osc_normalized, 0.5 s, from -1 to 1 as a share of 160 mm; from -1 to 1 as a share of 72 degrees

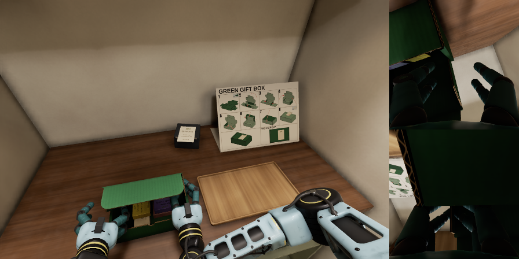R 482 -56 943, 100 -3 -4, 3 100 4, 0, tips 18 -9 130, 19 3 129, -19 5 130, -19 -8 130. L 446 169 942, 89 8 -46, 8 95 32, 69, tips 18 43 131, 19 -42 131, -19 -42 131, -19 43 131. Base. Head -13 38. Camera 136 -19 1444, 77 -17 -61, -22 -98 0

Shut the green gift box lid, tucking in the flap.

[0.000, 0.000, 0.000, 0.000, 0.000, 0.000, 1.00, 0.000, 0.000, 0.000, 0.000, 0.000, 0.000, 0.000, 0.000, 0.000, 0.000, 0.000, 0.000, -0.094, 0.085, 0.131, 0.220, 0.336, -0.278, -0.24, 0.000, 0.000, 0.000, 0.000, 0.000, 0.000, 0.000, 0.000, 0.000, 0.000, 0.000, 0.000, 0.000, 0.000, 0.000, 0.000, 0.000]
